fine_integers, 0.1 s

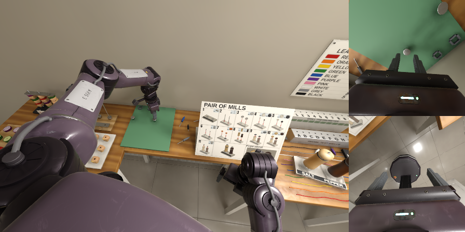R 371 -56 165, 0 0 -100, 0 -100 0, 110. L 549 476 78, 0 0 -100, 52 85 0, 36. Base. Head 33 49. Camera 121 45 756, 54 36 -76, 55 -84 0
37108,-5611,16534,31396,2,-35,11000,54887,47625,7771,8524,30210,-49,3598,0,0,0,5788,8585

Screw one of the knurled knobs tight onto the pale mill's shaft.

37119,-5594,16531,31406,2,-29,11000,54877,47632,6626,8524,30212,-46,3598,2,-2,0,5782,8587
